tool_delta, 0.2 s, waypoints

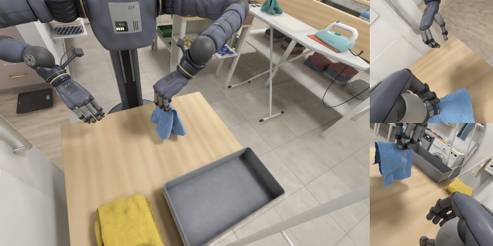R -262 487 411, 27 96 0, 73 -21 -65, 31, tips 15 24 124, 21 69 125, 4 70 125, -13 70 122, -28 72 109. L -21 432 430, 0 100 0, 89 0 45, 0, tips 14 -38 125, 21 -53 126, 5 -52 126, -13 -49 123, -28 -49 109. Base. Camera 1389, 9 77 63, 99 -12 0

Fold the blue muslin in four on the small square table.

R500500500500500500501t500500500i500500500r500500500l500500500 L500500500t507456474i497525487m500515492r500502499l500499500 B500500500
